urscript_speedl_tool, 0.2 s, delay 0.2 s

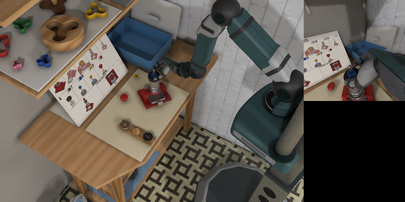R 4 1238 1070, -76 64 -10, -14 0 99, 26, tips 15 18 124, 15 76 126, 7 43 73. Base. Camera 1426, -1 81 59, 100 1 0

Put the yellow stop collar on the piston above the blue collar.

speedl(in_tool([0.017, -0.001, -0.079, -0.03, 0.00, 0.03]), a=5)
rq_move(184)
set_thumb([0.000, 0.000, 0.000])
set_index([0.000, 0.000, 0.000])
set_middle([0.000, 0.000, 0.000])
set_base([0.000, 0.000, 0.00])
